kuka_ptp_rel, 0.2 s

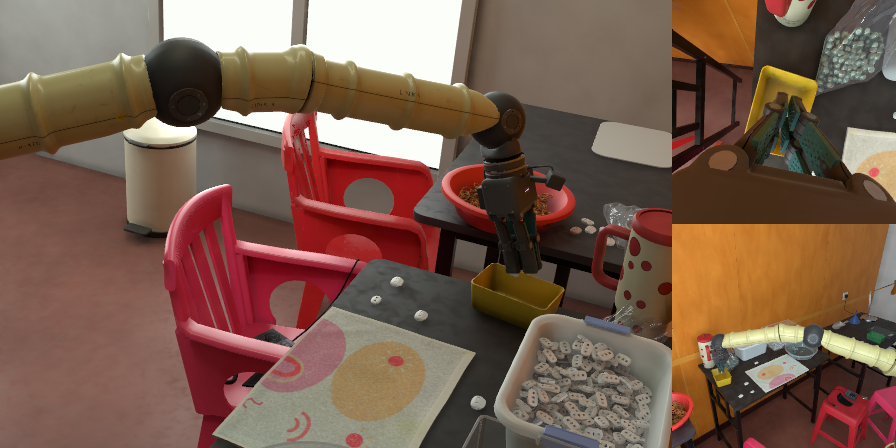R joints 109 9 11 33 -32 -65 -121, 1091 -392 95, 20 -29 -93, -82 -57 0, 4. Torso joints 448. Camera 319 -1402 764, 36 82 -45, 93 -37 7

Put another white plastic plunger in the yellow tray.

PTP_REL {A1 0.85, A2 0.22, A3 -0.35, A4 2.65, A5 -0.24, A6 1.61, A7 0.88}
GRIP(0.0)
